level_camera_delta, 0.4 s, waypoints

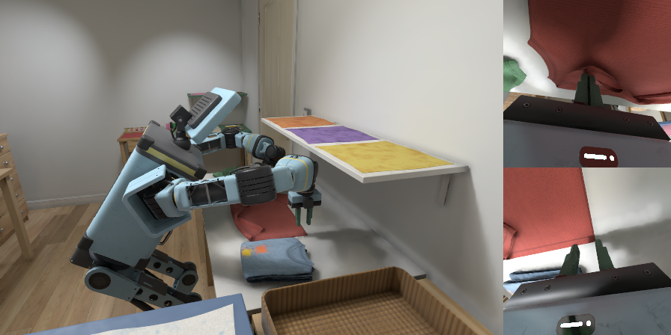R 186 543 944, 0 100 1, 98 0 19, 30. L 7 547 1239, -46 89 -5, 11 0 -99, 2. Base. Camera 598, 0 33 95, 100 1 0

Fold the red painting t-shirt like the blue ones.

R489499502500494500500 L500500500500500500501 B500500500
